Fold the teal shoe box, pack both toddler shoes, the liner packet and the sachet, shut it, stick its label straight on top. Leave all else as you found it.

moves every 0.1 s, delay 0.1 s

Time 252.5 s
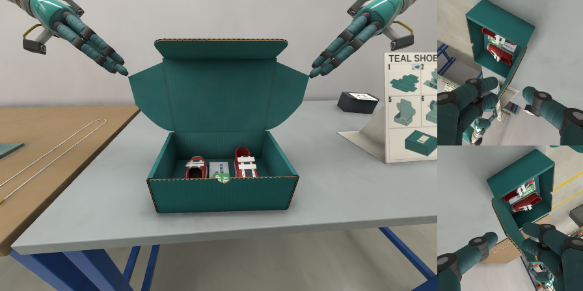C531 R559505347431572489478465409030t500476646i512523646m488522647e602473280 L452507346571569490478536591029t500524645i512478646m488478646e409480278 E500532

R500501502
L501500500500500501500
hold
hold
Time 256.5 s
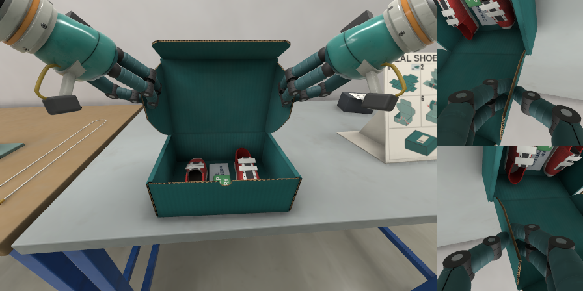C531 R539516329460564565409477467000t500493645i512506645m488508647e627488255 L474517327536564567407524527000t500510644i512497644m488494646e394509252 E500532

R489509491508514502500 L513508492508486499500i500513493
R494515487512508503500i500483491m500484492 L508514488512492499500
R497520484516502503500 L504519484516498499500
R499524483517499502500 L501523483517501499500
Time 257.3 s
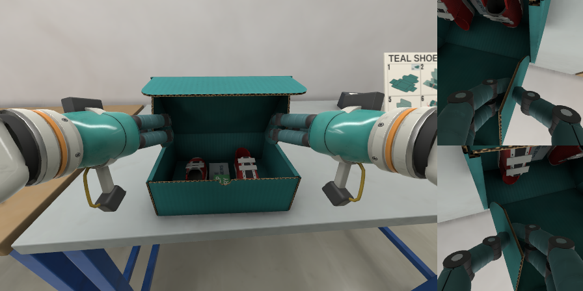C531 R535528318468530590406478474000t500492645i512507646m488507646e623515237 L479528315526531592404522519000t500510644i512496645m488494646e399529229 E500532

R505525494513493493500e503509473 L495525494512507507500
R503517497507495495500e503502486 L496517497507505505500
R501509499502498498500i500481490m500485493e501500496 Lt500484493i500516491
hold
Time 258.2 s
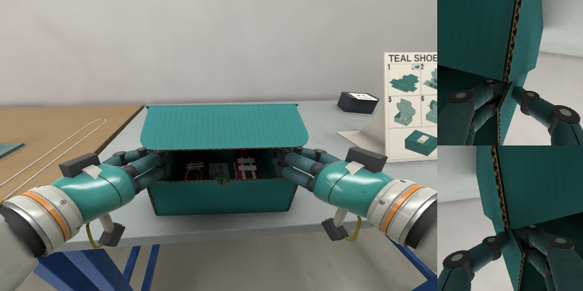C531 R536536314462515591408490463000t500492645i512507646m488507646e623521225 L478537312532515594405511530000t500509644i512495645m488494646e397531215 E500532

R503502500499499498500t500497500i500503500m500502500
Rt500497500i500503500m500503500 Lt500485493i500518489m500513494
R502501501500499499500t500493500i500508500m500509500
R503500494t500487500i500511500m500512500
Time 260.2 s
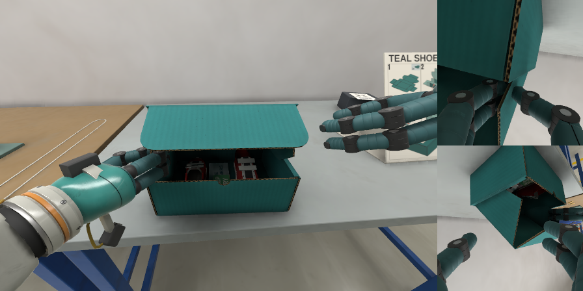C531 R549518306429548552440497420082t500450646i512549647m488548647e642456234 L478537312532515594405511530000t500510644i512496645m488494646e397531215 E500532

R496490503500495494500
R495490503500494494500
R495490504500494493500 Li500521486m500512495
R495489504500494493500
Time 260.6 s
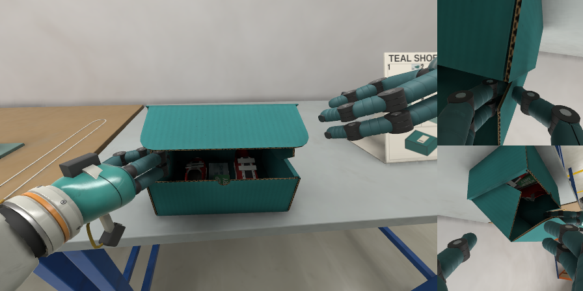C531 R547514307430554546447503415082t500450646i512549647m488548647e637444239 L478537312531515594405511530000t500510644i512496645m488494646e397531215 E500532

R494488504500493492500
R492486505500491490500
R491484506500490488500t500496500i500504500m500505500
R490485506500491489500t500493500i500507500m500508500
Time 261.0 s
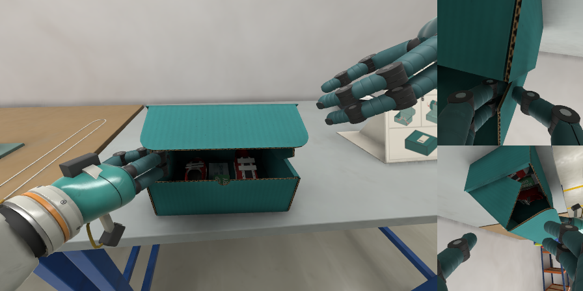C531 R544509309432563538458509410082t500450646i512549647m488548647e628428245 L478537312531514594405511530000t500510644i512496645m488494646e397531215 E500532

R490489505499492491500e475473510
R490494504498494495500
R489497503498496498500
R489500501498497499500
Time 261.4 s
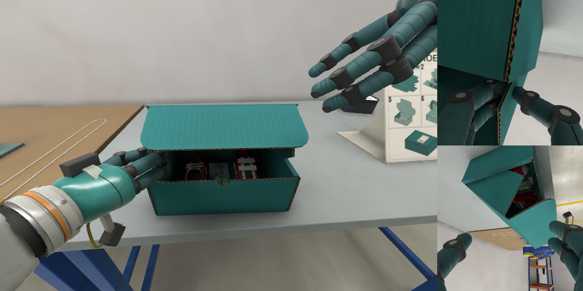C531 R540505310436571530469512406095t500444646i512555647m488555647e617416251 L478537312532514594405511530000t500510644i512496645m488494646e397531215 E500532

R489501501498498499500 Lt500487494i500522485
R489502501498498499500
R489502501498497499500
R489502502498497499500
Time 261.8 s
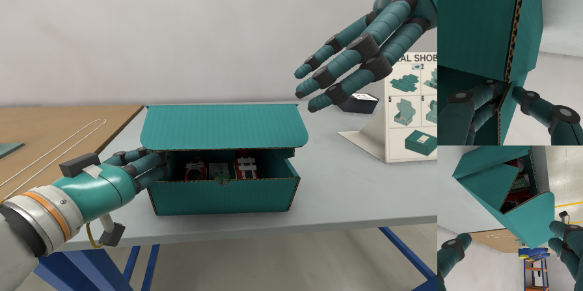C531 R535505310436573525473509404096t500443646i512556647m488556647e612414254 L478537312532515594405511530000t500510644i512496645m488494646e397531215 E500532

R489502502498497499500
R489502501498497499500
R489502501498497499500
R489502501498497499500
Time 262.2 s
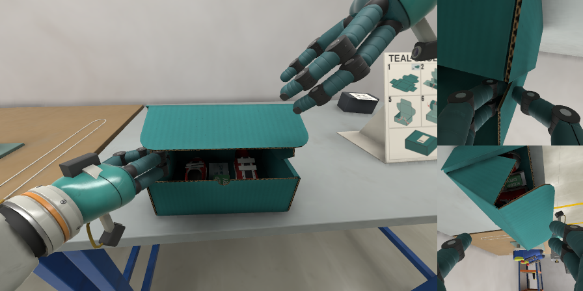C531 R530506311436575520478507403096t500443646i512556647m488556647e608414259 L478537312532515594405511530000t500510644i512496645m488494646e397531215 E500532

R489502501498497499500
R490502501498497500500
R490503501498497500500
R489502502498498499500
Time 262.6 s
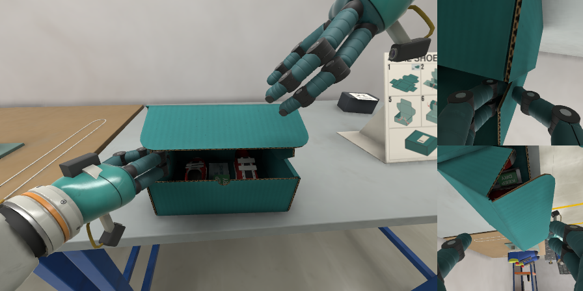C531 R525507311436576514483504402096t500443646i512556647m488556647e603414262 L478537312532515594405511530000t500510644i512496645m488494646e397531215 E500532

R489502501498498499500
R489502501498497499500
R489502501498497499500
R489502501498497499500
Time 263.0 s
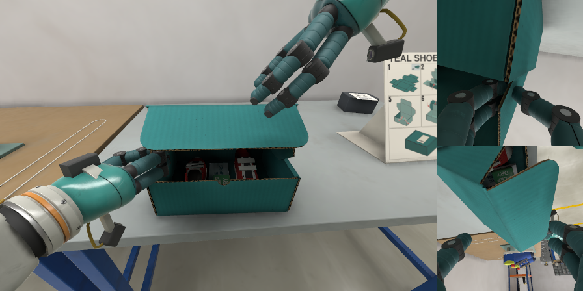C531 R520508311437577509487501401096t500443646i512556647m488556647e598414266 L478537312532515594405511530000t500510644i512496645m488494646e397531215 E500532

R489502501498497499500
R490502501498497499500
R490502502498497499500
R489502502498497499500
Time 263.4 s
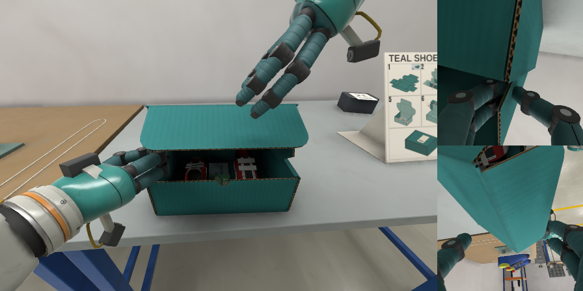C531 R516509311438578504491498400096t500443646i512556647m488556647e593415269 L478537312532515594405511530000t500510644i512496645m488494646e397531215 E500532

R489502501498498499500
R489502501498498499500
R489502501498497499500
R489502501498497499500
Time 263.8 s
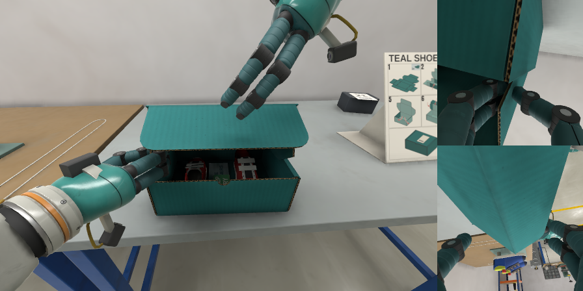C531 R511510311439580499495495400096t500443646i512556647m488556647e588416272 L478537312532515594405511530000t500510644i512496645m488494646e397531215 E500532

R489502501498497499500
R489502502498497500500
R489503501498497500500
R490503501498498499500
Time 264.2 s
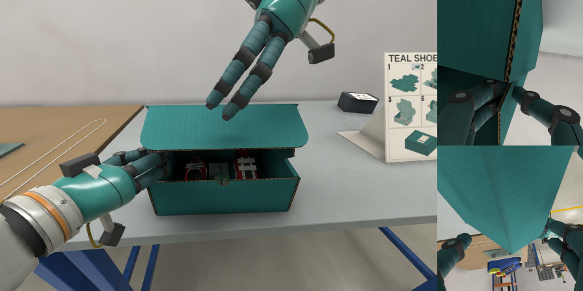C531 R506511312440580493500492400096t500443646i512556647m488556647e583417274 L478537312532515594405511530000t500510644i512496645m488494646e397531215 E500532

R489502501498497499500
R489501502498497499500
R490502501498497499500
R494502500
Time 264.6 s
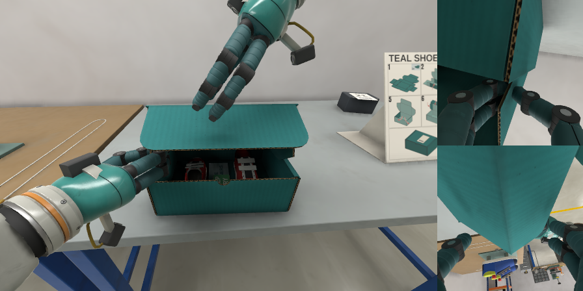C531 R501512312442581488504488401096t500443646i512556647m488556647e578419277 L478537312532515594405511530000t500510644i512496645m488494646e397531215 E500532

R498501500
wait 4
R501500501 Lt500488495m500511495
hold
hold
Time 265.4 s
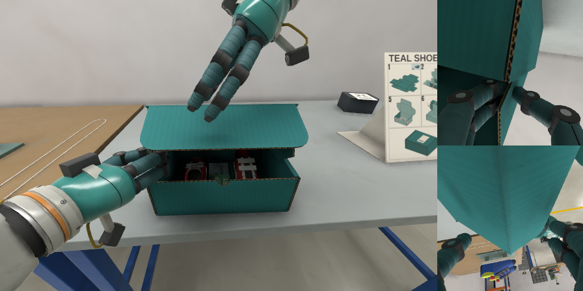C531 R500512312442581487505488401096t500443646i512556647m488556647e576420278 L478537312532515594405511530000t500510644i512496645m488494646e397531215 E500532

hold
R500505499502500500500t500506500i500496500m500496500 Lt500494498i500511494m500505498
R500509497503500499500 L498502500t500500499i500501500m500501500
R500511495503500499500i500495500 Lt500502500i500499500m500499500
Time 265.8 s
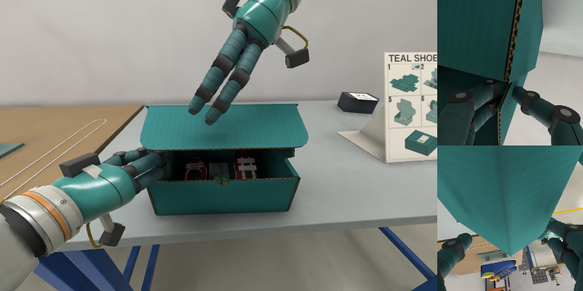C531 R500513312443581489505490401092t500446646i512554647m488554647e576420278 L478537312532515594405511530000t500510645i512495645m488493646e397531215 E500532

R499510496503500499500i500495500m500496500 L497502500499500502500t500503500i500498500m500497500
R500509496503501500500m500496500 Lt500504500i500497499m500497499
R500507498t500501500 L498500498t500508500i500490499m500490499
R500504499501500500500t500499500m500499500 L498499492t500508501i500485500m500486500
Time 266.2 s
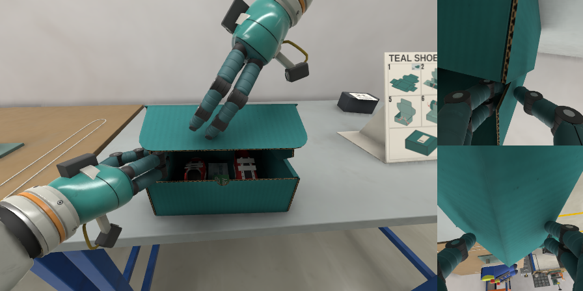C531 R500517310443582493504494400084t500449646i512549647m488550647e576420278 L477537311531516594405510530006t500514645i512491646m488490646e396530215 E500532

Rt500504500i500496500m500497500 L496499486t500507501i500486501m500489501
Ri500496500 L494497481i500493501m500494501
Rt500505500i500494500m500496500 L489494479498499499500
Rt500504500i500494500m500496500 L476490490492497497500e477480497
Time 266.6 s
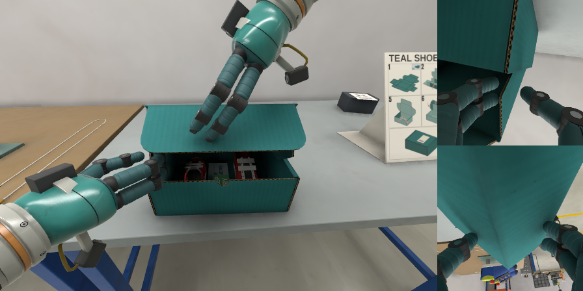C531 R500518310443582493504495400079t500452646i512547647m488547647e577421278 L475536305531516594405510530026t500521645i512478646m488479646e394530210 E500532

Rt500504500m500496500 L465486504487494494500t500505500i500496500m500496500e470469511
R500501501501500499500t500504500i500495500m500496500 L469488511486493493500t500507500i500494500m500494500e476472518
R500501500502500499500t500505500i500495500m500496500 L480493511485493493500e486481520
R500503499502500500500i500495500 L490499510485493493500
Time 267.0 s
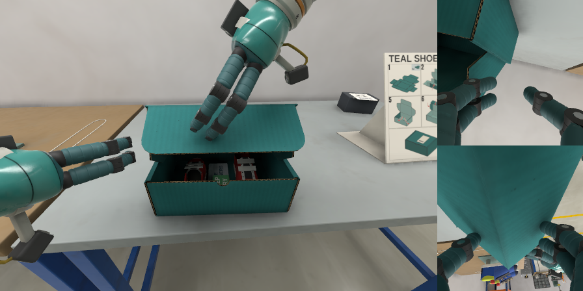C531 R500518310444582494504496400071t500456646i512543647m488543647e576420278 L462532306525531591405523518035t500526646i512475646m488475647e384519212 E500532

R500501499502500500500t500505500i500493500m500496500 L497501511485493493500
R500502500502500500500m500496500 L500503511485493493500
R500502500502500500500t500506500 L501503511485493493500
R500502499502500500500 L500503511485493493500
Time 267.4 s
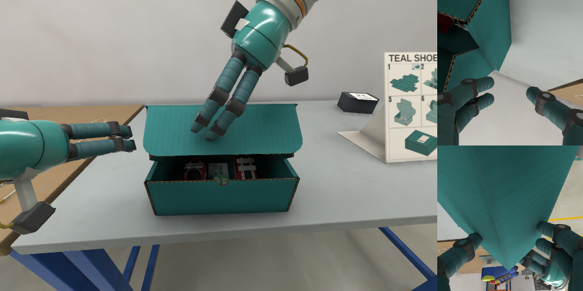C531 R500519310444582497504499400065t500457646i512540647m488539647e576420278 L460533310521549585407537502039t500529646i512473646m488473647e384516222 E500532

Rt500504500 L500503511485493493500
R500502499501500500500t500502500i500497500 L500503511484493493500
R500502499502500500500i500498500 L500503511484493493500
R500502500502500500500t500501500m500501500 L499502512485493493500
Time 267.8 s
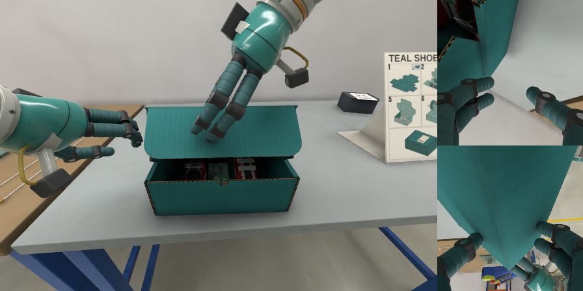C531 R500519310444583499504501400064t500458646i512539647m488538647e576420277 L460534315519564575412544485039t500529646i512473646m488473647e387516233 E500532

R500501500502500499500 L499502512485493493500
R500502500502500499500 L500503511485493493500
R500502500502500500500i500499500 L500503511485493493500
R500502500502500500500 L500503512485493493500
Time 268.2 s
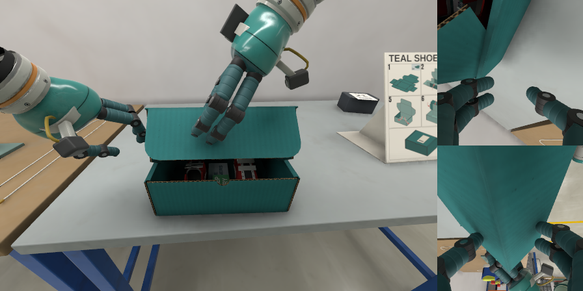C531 R500520310444583502504505400064t500458646i512539647m488538647e576419277 L460536320520579558421548462039t500529646i512473646m488473647e391514242 E500532

R500501500502500500500 L499503512485493493500
R500501500502500500500t500500499 L499503512485493493500
R500502500502500500500 L499504511485493494500
R500502500502500500500 L499504511486493493500
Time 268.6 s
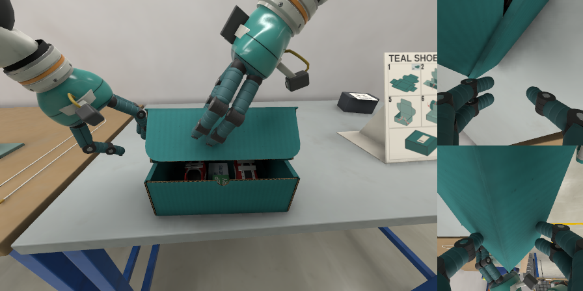C531 R500520310444583504504508400064t500458645i512539647m488539647e576419277 L460538325524588541431544443039t500529646i512473646m488473647e396513250 E500532

R500502500502500500500 L499503512486493493500
R500501500503500500500 L499503512485493493500
R500501501t500500501 L500503512485493493500
R500502501502500500500 L499504512485493493500
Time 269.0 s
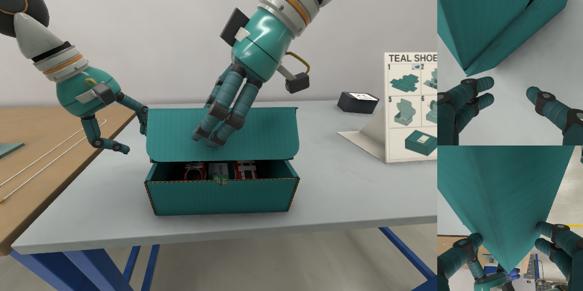C531 R500520310444583507504512401064t500458645i512539647m488539647e576418277 L460540329530593522442536427039t500529646i512473646m488473647e401511257 E500532

R500502500502500499500m500501500 L499504511485493493500
R500502500502500499500 L499504511486493493500
R500502500502500500500 L499505512486493494500
R500502500503500500500 L503508514487493494500
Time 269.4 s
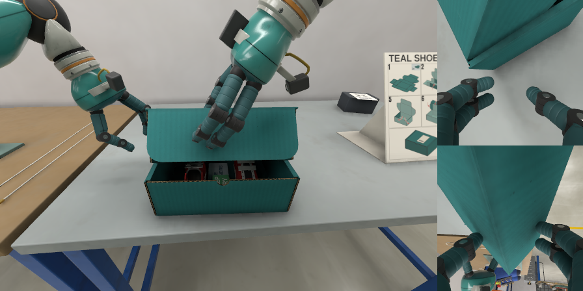C531 R500521310445583510504514401065t500458646i512539647m488539647e575418277 L460542334539592504454523414039t500529646i512473646m488473647e407509264 E500532

R500502500503500500500 L509512516489494495500
R500503500504500500500 L518519520494497497500
R500504500506500500500t500499500i500501500 L525525521
R499507500511500500500t500498500i500502500m500502500 L524522508500500500500
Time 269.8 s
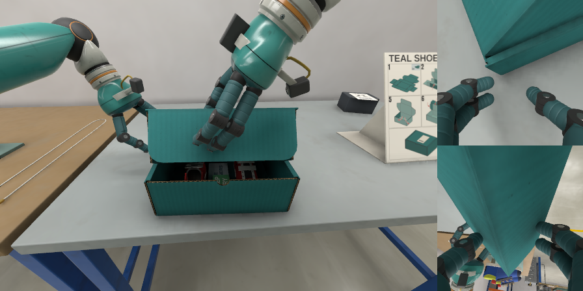C531 R500522310445582514504520402065t500458646i512539647m488539647e575418277 L466549341544589494460514409039t500529646i512473646m488473647e417505272 E500532

R499509501516500500500t500501500i500499500m500499500 L518514495
R499510500517499501500t500507499i500494499m500495499 L509507493
R500510500515500501500
R500510500512500501500i500494500
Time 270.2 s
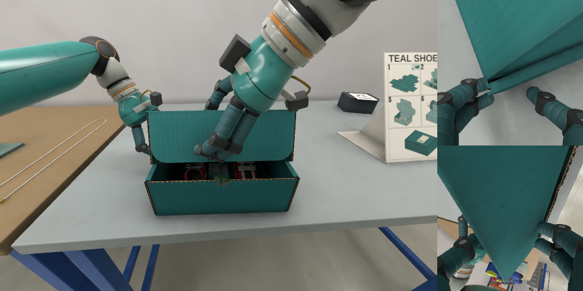C531 R500525311444576532504541409063t500458646i512539646m488537646e573419278 L472554340544589494460514409039t500529646i512473646m488473647e423507273 E500532

R500510500510500501500t500506500i500494500m500497500
R500511499i500493500m500497500
R500512497499500500500t500505500i500493500m500497500
R500512496491500499500
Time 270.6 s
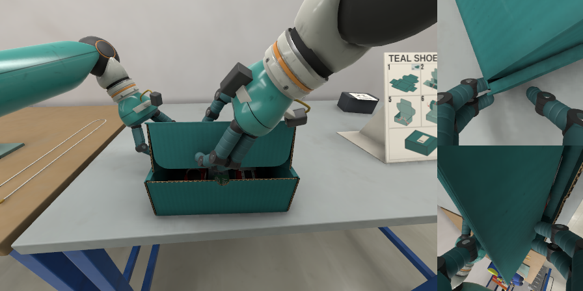C531 R500529310443572540504551414056t500462645i512537646m488533646e571423280 L472554340544590495460514409039t500529646i512473646m488473647e423507272 E500532

R500512496485500499500
R500510495482501499500
R501509494482501499500t500502500i500497500
R501511494483500499500t500501500i500499500
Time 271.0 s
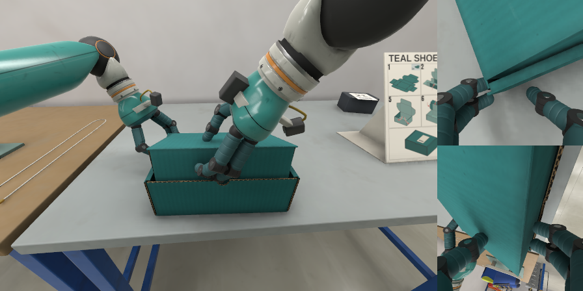C531 R500534307444579524504532405052t500464645i512534647m488532646e572425281 L472554340544590494460514409039t500529646i512473646m488473647e423507272 E500532

R500512494486500500500t500499500i500503500m500501500
R500507495492500500500t500498500i500505500m500503500
Rt500498500
hold
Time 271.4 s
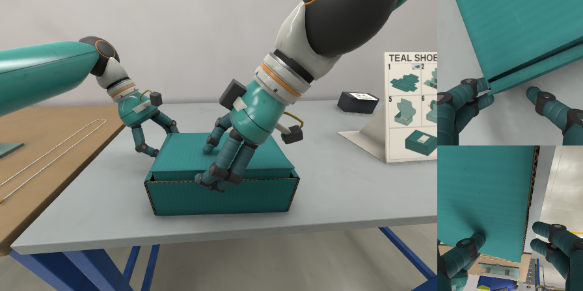C531 R500537305445583511504516401057t500461645i512536647m488533646e574429282 L472554340544590494460514409039t500529646i512473646m488473647e423507272 E500532

hold
R500504501
R500507501t500501500
R500508501
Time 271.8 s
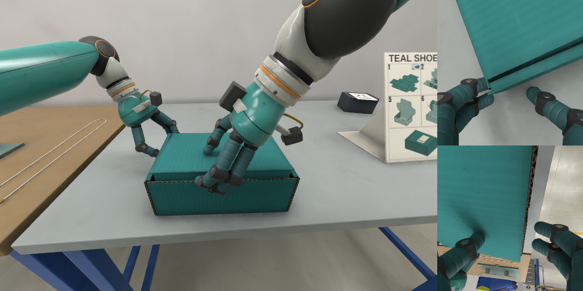C531 R500538305445583511504516401059t500460645i512537646m488535646e574429283 L472554340544590495460514409039t500529646i512473646m488473647e423507272 E500532

R500508501
R500508500
R500507500
R500505500
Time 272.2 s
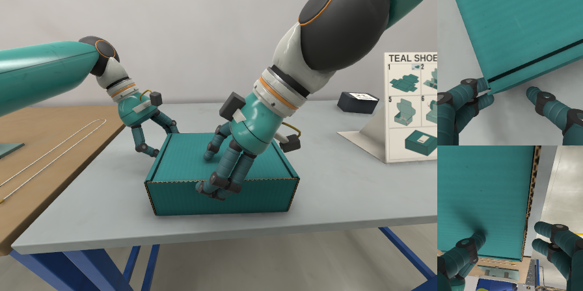C531 R500541305445583511504516401058t500461645i512537646m488535646e574432284 L472554340544590494460514409039t500529646i512473646m488473647e423507272 E500532

hold
hold
R500487500 L487484502
R501472501t500504500i500496500m500497500 L474468503
R507462502501497498500t500512500i500489500m500496500 L470459495
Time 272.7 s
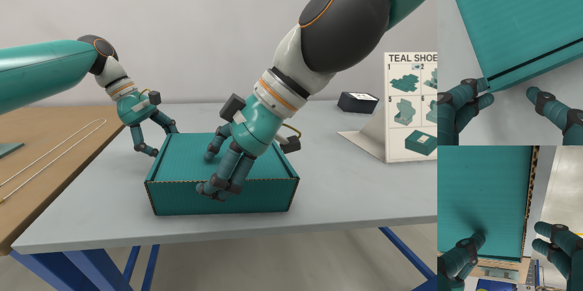C531 R500540305445583511504516401058t500461645i512537646m488535646e574431283 L470552340544590494461514409039t500529646i512473646m488473647e421506272 E500532

R516463502503494496500t500511500 L470463484500500500500t500496500i500503500m500504500
R525461504505490493500t500505500i500495500m500496500 L471468482502499500500t500495500i500504500m500505500
R531461504506488491500t500503500i500497500m500496501 L473473483505498500500t500495500m500505500
R533461505506488491500m500496501 L475481484510496499500t500496500i500504500m500504500
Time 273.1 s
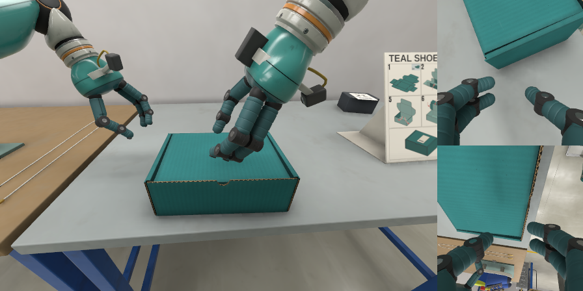C531 R507523306449585511514520403042t500471645i512528647m488531646e577415275 L457535336544590497462516409034t500526646i512474646m488475647e410503269 E500532

R534461505506488490500t500502500i500498500m500499500 L476488484514494498500t500497499i500502500
R534460505507487490500t500509498i500493499m500495499 L476492485515494498500t500490497i500507499m500507498
R533460505507487490500t500501500i500499500m500498500e522482473 L476492485515494498500t500498499i500501500m500502499
R534461505506487490500t500499500m500499500e531491475 L476492485516494498500t500502501m500499501
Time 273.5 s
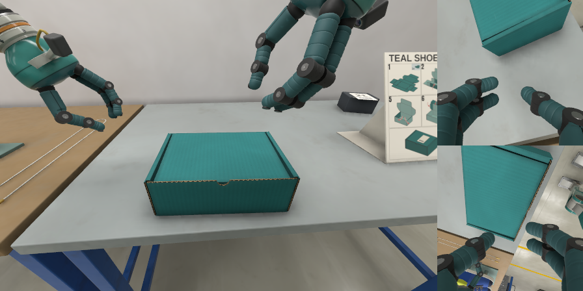C531 R521508308458590511532526409038t500472645i512527647m488528647e583401261 L447529331545588515469532411027t500522645i512478646m488479647e396508255 E500532

R535462506506487490500t500496501e533496477 L477493486516494498500m500497501
R534461505506487490500e534502480 L477492486516494497500
R531464505506489491500i500501500e532506483 L476493485516493497500
R519478504504493494500e523507490 L477493486516493498500
